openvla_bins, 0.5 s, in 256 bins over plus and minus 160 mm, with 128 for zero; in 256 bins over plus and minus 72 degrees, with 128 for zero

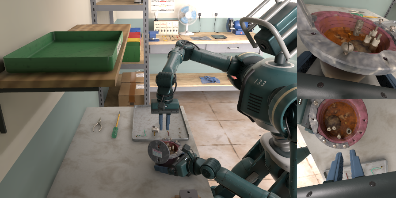R 66 117 1136, 0 92 39, -100 1 -2, 16. L 74 259 1126, -73 3 68, 64 -32 70, 110. Base. Camera 703, -1 -92 -39

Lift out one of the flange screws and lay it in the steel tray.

130 130 127 128 128 128 36 128 128 128 128 128 128 162 128 128 128
